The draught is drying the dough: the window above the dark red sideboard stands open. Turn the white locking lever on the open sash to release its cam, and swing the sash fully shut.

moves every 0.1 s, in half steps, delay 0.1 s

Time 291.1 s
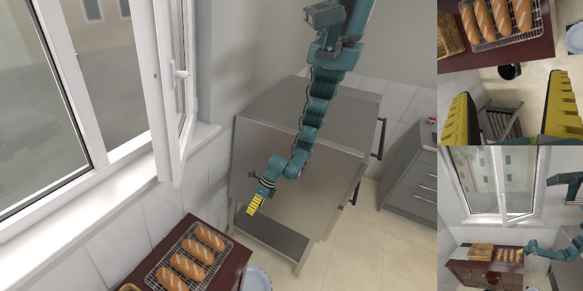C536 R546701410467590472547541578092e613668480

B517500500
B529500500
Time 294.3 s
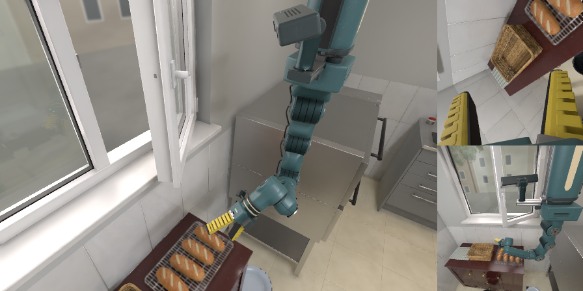C536 R508669361430567476564574522092e581669429

R496446523480526515500
R496446523478524516500
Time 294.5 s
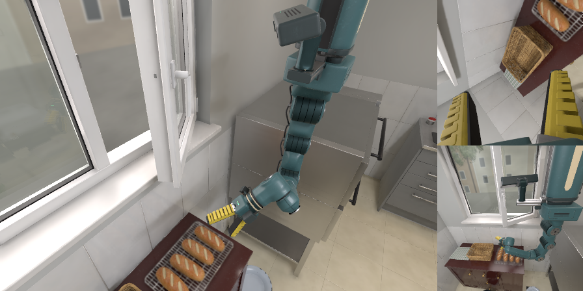C536 R508663364424561478561579509092e582669429

R494446525476524516500
R494446527476524516500
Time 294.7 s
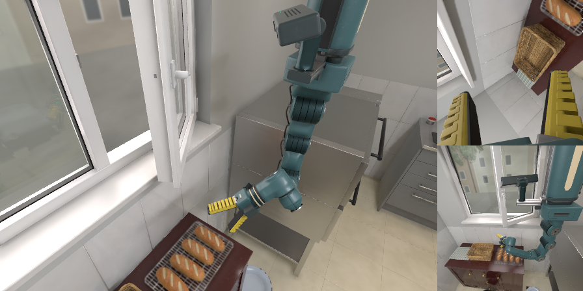C536 R507657366419555480556582496092e582669430

R496446527476522516500
R495448529476522516500
